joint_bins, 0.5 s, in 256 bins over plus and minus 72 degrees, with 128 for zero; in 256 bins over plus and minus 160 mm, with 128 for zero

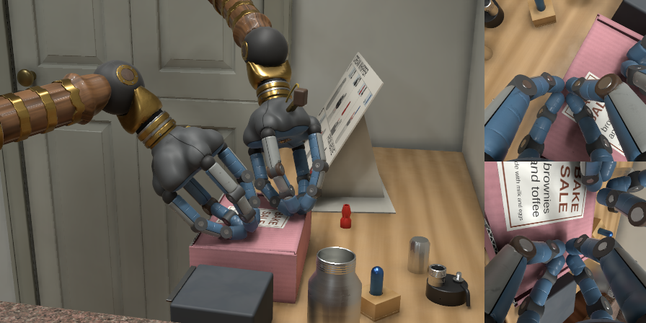R joints 54 43 -104 110 4 -73 107, 718 -106 100, 69 3 -73, 54 -69 48, 8, tips 0 -13 178, 14 0 179, 0 15 179, -14 0 178. L joints 31 74 -110 84 75 -34 134, 787 -16 105, 30 -49 -82, -31 -86 41, 10, tips 0 15 179, 15 0 179, 0 -15 179, -15 0 179. Torso joints 455. Base. Camera 934 -1014 494, -22 93 -30, 97 23 0

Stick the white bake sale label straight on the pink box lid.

128 128 128 127 128 129 128 16 128 126 129 128 128 128 128 128 128 128 127 128 128 128 128 128 129 128 127 14 128 128 128 128 128 128 128 128 128 128 128 128 128 128 128 128
